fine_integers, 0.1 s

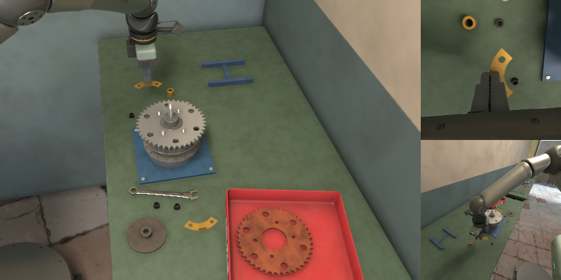R 541 212 97, 0 0 -100, 0 -100 0, 0. Camera 487 -669 777, 18 66 -73, 97 -22 4
54083,21185,9678,31411,19,12,33

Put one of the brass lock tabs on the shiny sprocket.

55199,16717,13478,31404,30,-14,13
